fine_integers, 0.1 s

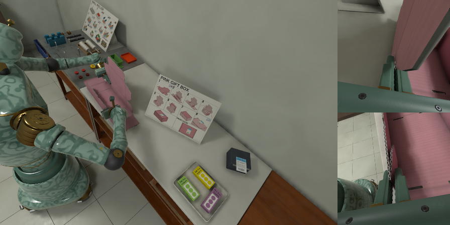R 452 -82 48, 3 79 -61, 100 -6 -2, 6. L 608 110 63, -4 -94 -35, -100 5 -2, 3. Base. Camera 122 -791 981, 53 37 -76, 71 -68 17
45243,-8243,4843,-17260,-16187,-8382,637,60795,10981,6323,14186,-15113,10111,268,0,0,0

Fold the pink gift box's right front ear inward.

45274,-7968,4889,-17120,-16263,-8421,9,60650,10483,6177,14232,-15135,10025,0,-3,2,-2
